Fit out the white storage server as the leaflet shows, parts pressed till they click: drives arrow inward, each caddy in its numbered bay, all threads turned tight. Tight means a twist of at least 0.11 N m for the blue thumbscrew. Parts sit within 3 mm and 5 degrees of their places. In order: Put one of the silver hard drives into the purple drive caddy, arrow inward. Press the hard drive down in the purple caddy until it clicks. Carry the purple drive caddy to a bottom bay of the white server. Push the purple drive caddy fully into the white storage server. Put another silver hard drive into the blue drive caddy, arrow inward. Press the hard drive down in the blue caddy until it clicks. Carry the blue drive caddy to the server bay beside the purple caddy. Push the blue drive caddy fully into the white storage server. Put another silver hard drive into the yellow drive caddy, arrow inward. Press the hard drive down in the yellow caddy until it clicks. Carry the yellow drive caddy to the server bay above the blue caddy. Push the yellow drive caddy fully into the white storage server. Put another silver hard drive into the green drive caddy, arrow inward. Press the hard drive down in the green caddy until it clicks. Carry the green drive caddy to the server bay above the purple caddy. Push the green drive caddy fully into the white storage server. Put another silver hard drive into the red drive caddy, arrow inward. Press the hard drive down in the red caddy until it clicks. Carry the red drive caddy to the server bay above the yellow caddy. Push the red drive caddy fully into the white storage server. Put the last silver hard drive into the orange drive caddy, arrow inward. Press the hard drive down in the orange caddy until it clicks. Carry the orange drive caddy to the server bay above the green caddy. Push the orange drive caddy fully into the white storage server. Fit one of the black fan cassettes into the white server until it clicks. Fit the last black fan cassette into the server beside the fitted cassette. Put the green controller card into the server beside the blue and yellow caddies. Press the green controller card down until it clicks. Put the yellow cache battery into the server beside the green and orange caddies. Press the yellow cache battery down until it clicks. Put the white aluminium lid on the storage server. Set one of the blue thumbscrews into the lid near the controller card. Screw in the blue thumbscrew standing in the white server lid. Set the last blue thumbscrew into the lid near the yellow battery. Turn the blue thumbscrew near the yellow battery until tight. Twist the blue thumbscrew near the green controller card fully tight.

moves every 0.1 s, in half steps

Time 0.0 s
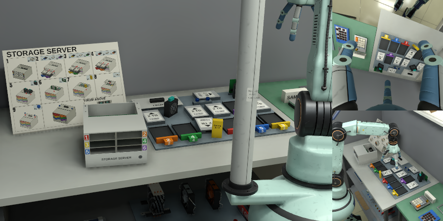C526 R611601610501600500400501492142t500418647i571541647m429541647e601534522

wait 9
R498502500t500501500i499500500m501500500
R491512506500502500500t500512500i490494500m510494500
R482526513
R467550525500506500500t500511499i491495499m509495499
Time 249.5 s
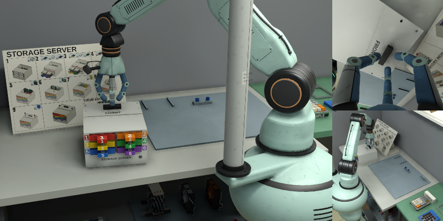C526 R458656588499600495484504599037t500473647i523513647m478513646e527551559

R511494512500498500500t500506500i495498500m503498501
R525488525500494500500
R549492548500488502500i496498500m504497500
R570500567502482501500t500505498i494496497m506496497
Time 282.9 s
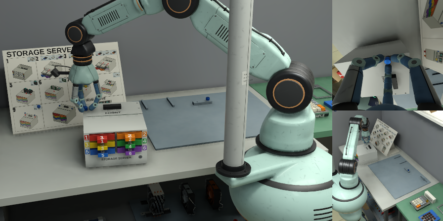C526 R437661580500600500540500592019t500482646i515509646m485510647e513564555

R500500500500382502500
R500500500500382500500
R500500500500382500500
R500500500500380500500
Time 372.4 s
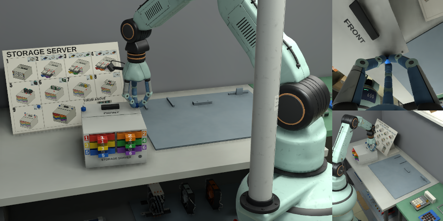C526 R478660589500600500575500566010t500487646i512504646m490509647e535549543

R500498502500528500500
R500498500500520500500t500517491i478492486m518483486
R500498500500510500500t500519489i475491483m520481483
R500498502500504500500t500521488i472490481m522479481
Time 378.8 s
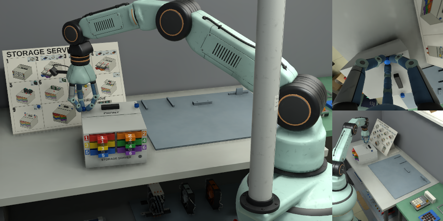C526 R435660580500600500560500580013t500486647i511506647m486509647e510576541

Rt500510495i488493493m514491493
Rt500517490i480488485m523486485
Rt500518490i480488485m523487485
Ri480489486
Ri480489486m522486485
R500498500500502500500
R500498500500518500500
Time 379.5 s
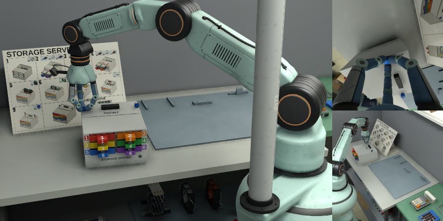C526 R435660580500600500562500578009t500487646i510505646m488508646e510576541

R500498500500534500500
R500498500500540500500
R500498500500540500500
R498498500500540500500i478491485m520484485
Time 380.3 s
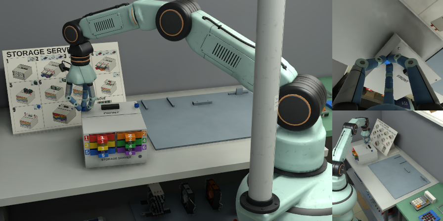C526 R435661580500600500593500538009t500488646i511502646m491511646e510576541

R500498500500512500500t500522486i470491478m523476478
Rm523475478
Ri470492479m523474478
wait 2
Ri470494480m522473478
hold
Ri470494479m521472477
hold
Rt500517490i477492485m520479483
Rt500506497i491499496m507492496
Rt500499500i501501500m499500500
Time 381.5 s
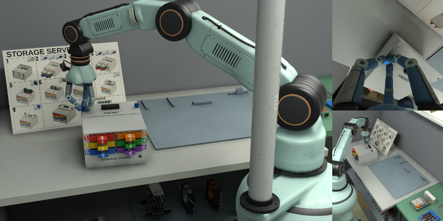C526 R435661580500600500594500534009t500488646i511502645m491511646e510576541

Rt500497500i502502500m497501500
Rt500495500i503503500m495502500
R500500500t500493500i506506500m493500500
Ri506507500m493499500
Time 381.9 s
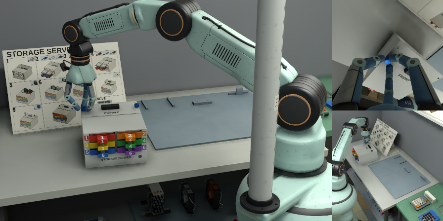C526 R435660580500600500594500534019t500482646i515506646m486513646e510576541

Ri504505500m496498500
Ri501502501
Rt500500501
Ri500500501
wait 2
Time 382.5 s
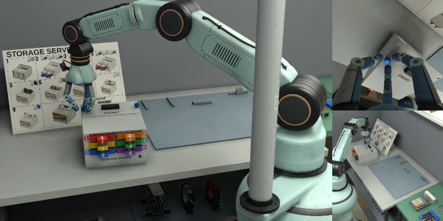C526 R435660580500600500594500534026t500479647i518510647m482511646e510576541

R500500500500472500500t500501500i499500500m500499500
R500500500500442502500
R500502500500432502500
R500500500500432500500m501499500
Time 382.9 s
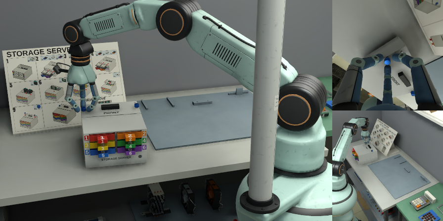C526 R435661580500600500577500564025t500480647i518510647m482510646e510576541

R500500500500434500500
R500502500500440500500
R502502500500462500500
hold
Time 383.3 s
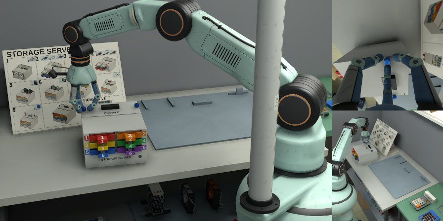C526 R435661580500600500544500590024t500480647i518510647m483510646e510576541

hold
hold
Rt500506500i495497500m504498501
hold
Rt500506500i495497500m504498500
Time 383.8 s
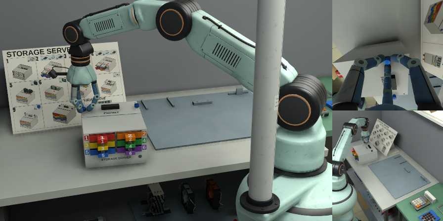C526 R435661580500600500544500590016t500485647i514508647m486508647e510576541

Ri495497500m506497500
Rt500500499i495497499m505497499
R500500502t500502499i499499499m502499499
Rt500511495i489494493m511493493
Rt500520490i480489486m521488485
Rt500525486i473485480m528484479
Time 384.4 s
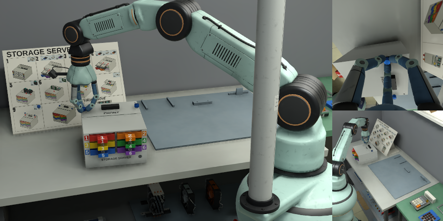C526 R435661580500600500544500590009t500487647i510506646m488507646e510576541

Rt500523486
hold
hold
Ri475486481
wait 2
R500498500500514500500
R500498500500526500500
R500498500500532500500t500520489i477487484m523485483
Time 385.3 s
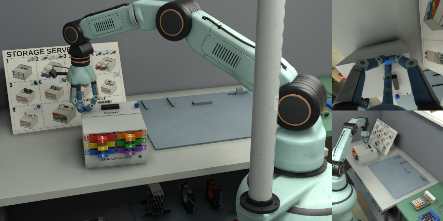C526 R435661580500600500553500585009t500487646i511505646m489508646e510576541

R500498500500532500500t500516491i481490488m518486487
R500498500500528500500i481491488
R500498500500524500500
R500498500500520500500t500517491i479491487m518483486
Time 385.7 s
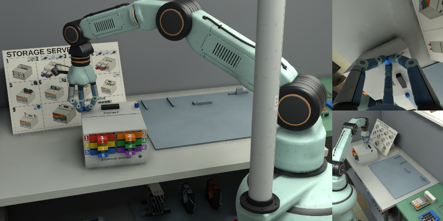C526 R435661580500600500570500572010t500487646i512504646m490509646e510576541

R500498500502514500500t500519489i476490484m520481483
R500498500502510500500t500521488i473490482m522480481
R500498500500506500500t500522487i471490481m522479480
Ri471490480m522478480
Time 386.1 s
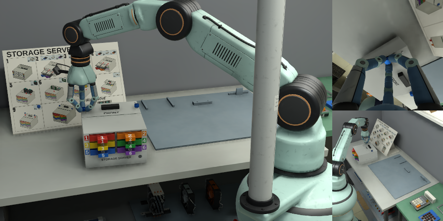C526 R435661580500600500575500566009t500488646i512504646m491509646e510576541

R500498500500502500500
hold
hold
Ri471491480m521477480
hold
R500496500
Ri470492480m521476480
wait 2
R500496500500508500500
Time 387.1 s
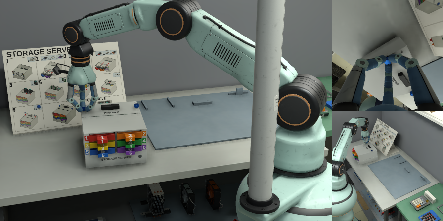C526 R435661580500600500575500566009t500488646i512504646m490508646e510576541

R500496500500516500500
R500496500500518500500t501522487i470493480m520475480
R500496500500516500500
R500496500500512500500
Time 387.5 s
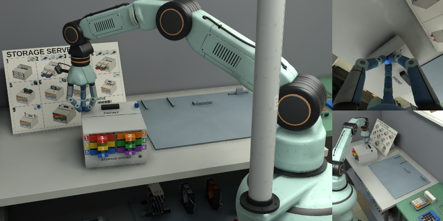C526 R435661580500600500582500557009t500488646i512504646m490508646e510576541

R500496500500508500500
R500496500500506500500t501522487i469494480m520475479
hold
hold
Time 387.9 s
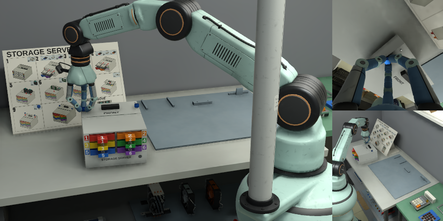C526 R435661580500600500585500553009t500488646i511504646m490508646e510576541

hold
Rt501522487i469494480m520474479
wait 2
Rt501512494i485495492m513487491
Rt500501500i500499500m501500500
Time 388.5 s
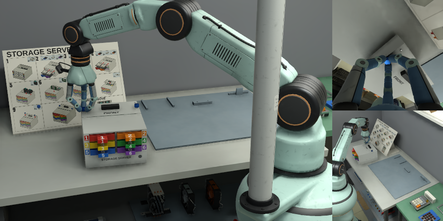C526 R435661580500600500585500553010t500487647i512504646m490508647e510576541

Rt500498500i502501500m498501500
Rt500496500i503503500m496501500
Rt500493499i505505499m494502499
Ri505505500m493502500
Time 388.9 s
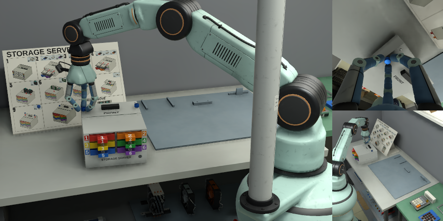C526 R435660580500600500585500553020t500481646i516508646m485511646e510576541

Rt500496500m496501500
hold
Ri500501500m500499500
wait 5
R500502500
hold
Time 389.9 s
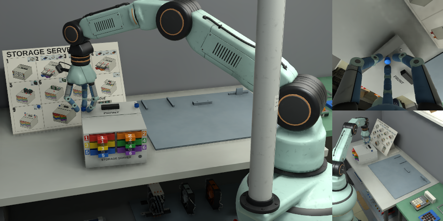C526 R435661580500600500585500553026t500479647i518510646m482511647e510576541

hold
hold
R500484500t500488500i510506500m489506500
R500470498t500478500i519511500m481511500
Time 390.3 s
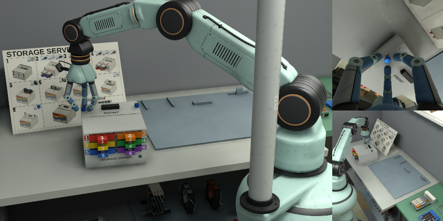C526 R435660580500600500585500553030t500477647i520511646m480511647e511575541

R503462489500490500500
R506458476500478500500
R513446452500458500500
R518438432500438500500
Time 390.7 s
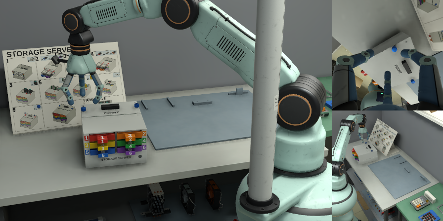C526 R437648572500600500570500572069t500457647i537521647m463521647e514567537

R520432421500428500500
R520428415500424500500
R522428414500422500500
R523430416498424500500
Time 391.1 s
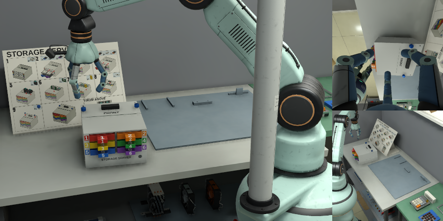C526 R441633554499600501519499598070t500457647i537521646m463521647e522552527

R521432419498426499500
R519438425500432498500
R513454445500452498500
R508472467498470499500
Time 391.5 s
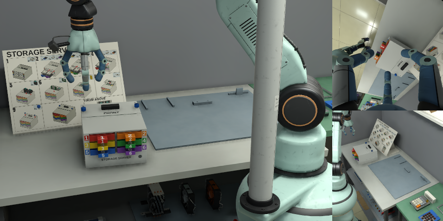C526 R445621539500600501476499597070t500457647i537521646m463521647e529543519

R503488487498484500500
hold
hold
R500500500
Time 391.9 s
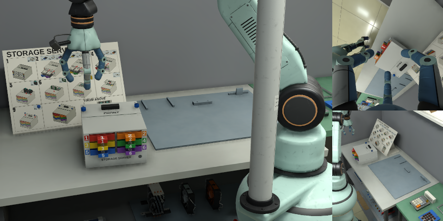C526 R445620539500600500472500596070t500457647i537521646m463521647e529542518

hold
hold
hold
hold
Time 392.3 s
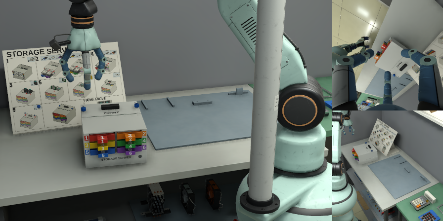C526 R445620539500600500472500596070t500457647i537521646m463521647e530542518

hold
hold
hold
hold
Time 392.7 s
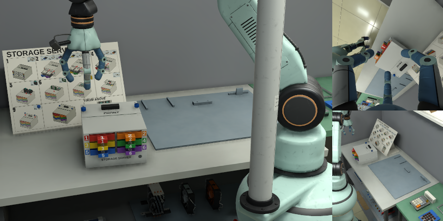C526 R445620539500600500472500596070t500457647i537521646m463521647e530542518

done
